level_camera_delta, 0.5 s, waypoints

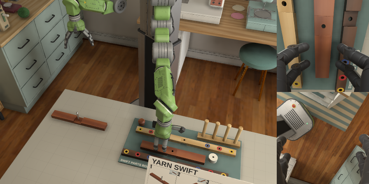R -345 926 1311, -1 100 -6, -99 -2 -17, 126, tips 18 -74 147, 18 74 147, -18 74 147, -18 -74 147. L 98 1067 734, 0 100 0, -29 0 -96, 49, tips 18 33 147, 18 -32 147, -18 -33 147, -18 33 147. Base. Camera 1991, -1 71 71, 100 1 0

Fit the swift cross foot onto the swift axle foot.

R500500500 L500549501500500500501t500500500i500500500m500500500r500500500
